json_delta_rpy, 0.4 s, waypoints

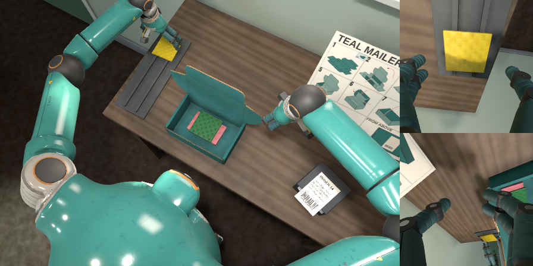R 490 -123 212, 20 18 -96, -90 42 -10, 45, tips 0 -31 145, 12 31 146, -12 30 147. L 601 379 90, 12 -1 -99, -8 100 -2, 114, tips 0 66 146, 12 -65 147, -12 -65 147. Base. Camera 136 -150 1042, 22 22 -95, 51 -85 -8

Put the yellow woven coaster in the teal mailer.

{"right": {"position": {"x": -3.3, "y": 0.3, "z": 1.5}, "rotation": {"roll": 0.0, "pitch": -0.3, "yaw": 0.0}, "thumb": {"thumb_x": 0.0, "thumb_y": 0.6, "thumb_z": 0.0}, "index": {"index_x": 0.0, "index_y": 0.2, "index_z": 0.0}, "middle": {"middle_x": 0.0, "middle_y": -0.3, "middle_z": 0.1}}, "left": {"position": {"x": -3.0, "y": 0.2, "z": 1.6}, "rotation": {"roll": 0.0, "pitch": -0.3, "yaw": 0.0}, "thumb": {"thumb_x": 0.0, "thumb_y": -0.6, "thumb_z": 0.1}, "index": {"index_x": 0.0, "index_y": 0.3, "index_z": 0.0}, "middle": {"middle_x": 0.0, "middle_y": 0.2, "middle_z": -0.1}}, "base": {"forward": -3.4, "left": 0.0, "turn_left": 0.0}}
